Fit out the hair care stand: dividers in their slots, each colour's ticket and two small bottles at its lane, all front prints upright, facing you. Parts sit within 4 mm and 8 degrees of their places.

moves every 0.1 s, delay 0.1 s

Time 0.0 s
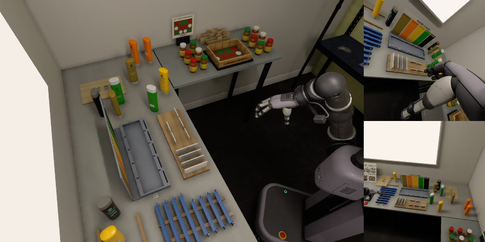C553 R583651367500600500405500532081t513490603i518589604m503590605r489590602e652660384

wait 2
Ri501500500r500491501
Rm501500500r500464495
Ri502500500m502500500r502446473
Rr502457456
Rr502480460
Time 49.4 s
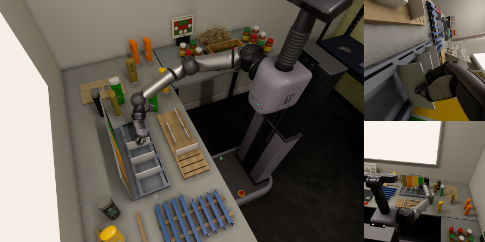C553 R456729389465590475550496413000t512534604i519545605m505543605r491536547e515674462

R500507499
R500507499501500498500
R500505499
hold
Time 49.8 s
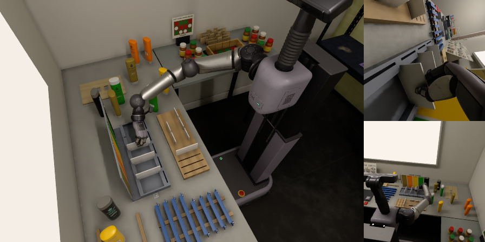C553 R455731389467592476549495413000t512534604i519545605m505543605r491536547e515675460

hold
hold
hold
R501499499
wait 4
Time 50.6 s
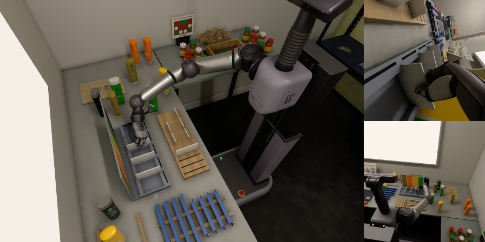C553 R455732389468592477550495413000t512534604i519544605m505543605r491536547e515675458

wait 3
Rt500528486i497485492m499483489
Rt499513495i499493497m500492496
Rt500500499i499500500m500501500
Rt500499499i498502500m500502500
Rt500498500i500503500m500503500
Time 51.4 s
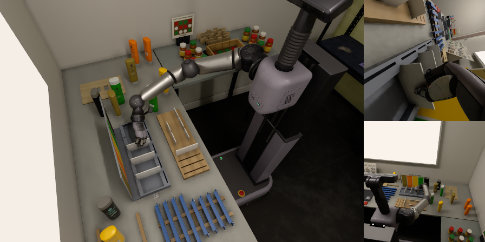C553 R455731389468592477549495413000t512532604i520545605m505544605r491536547e515675458

Rt500497500i500504500m500504500
Rt500495500i500507500m499507500r500499503
Ri500505500m500506500r500499504
Rr500499504
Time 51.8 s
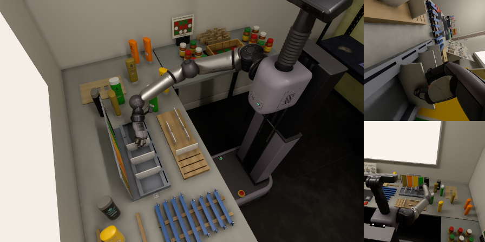C553 R455732389468592477550495413008t512529604i519550605m505549605r491536548e515675458

Ri501501500r500499505
Rr500499504
R501491499r500499503
R501480499r500500502
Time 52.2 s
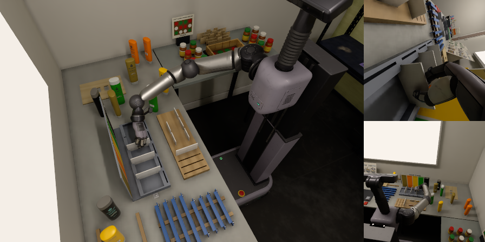C553 R455732389468592477550495413014t512526604i520553605m505552605r491534554e515675458

R509467499500501500500
R523458498501502500500
R543463495
R561476493502503500500e507483547
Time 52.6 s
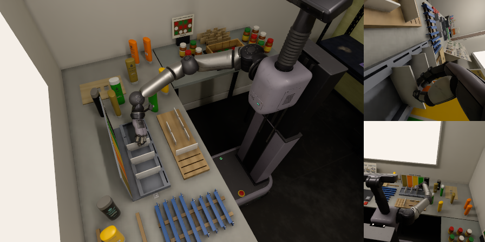C553 R457724389468592477549496413014t512526604i520553605m505552605r491534555e514671463

R574490491502504500500e510487545
R581498490502504500500e510488538
R584501489501504500500e509488530
R585502489501504500500e507488522
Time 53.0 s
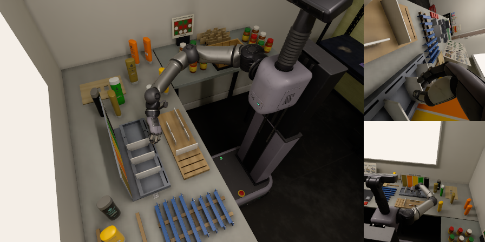C553 R476719387466592481545498411014t512526604i520553605m505552605r491534555e516666477

R584503490501504500500e505492514
R580503490501504500500e503497508
R566507492501503500500
R549511494
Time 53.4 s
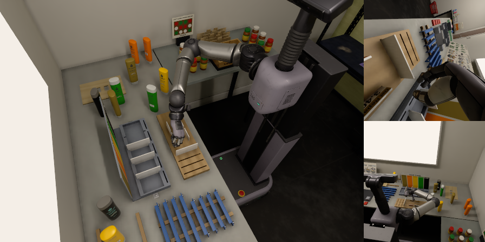C553 R501720384465592484541500409014t512526604i520553605m505552605r491534555e518663482

R530511496500502499500
hold
hold
hold
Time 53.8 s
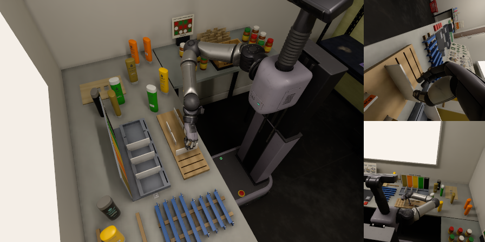C553 R513723383465592485539500408014t512526604i520553605m505552605r491534555e518665482

hold
hold
R500506499501500501500
R500512498
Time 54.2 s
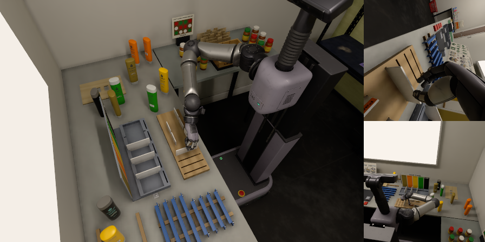C553 R514723383465592485539500408014t512526604i520553605m505552605r491534555e518665482

R501518498500499501500
R501520498
R501520499
R501518500
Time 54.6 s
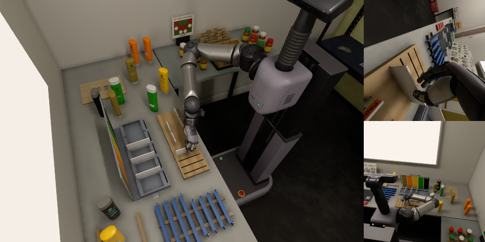C553 R513728383464592485539501408014t512526604i520553605m505552605r491534555e518667481

R501513499
hold
hold
hold
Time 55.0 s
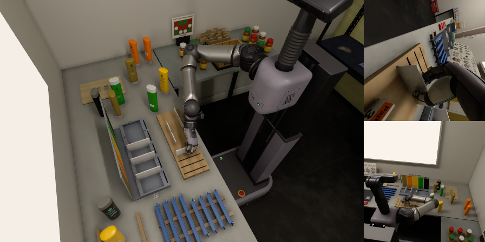C553 R513732383464592485540500408014t512526604i520553605m505552605r491534555e518669480

hold
R501499500t500503500i500497500m500496500
Ri500496500m500495500
Rt500503500i500496500m500495500
Rt500503500i500496500m500495500
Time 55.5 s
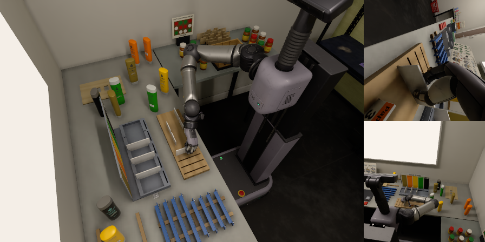C553 R513733383464592485540500408010t512528604i520551605m505550605r491534555e518669480

Ri500496500m500495500
Rt500503500i500496500m500495500
Rt500503500i500495500
Rt501500500i500498500m500499499
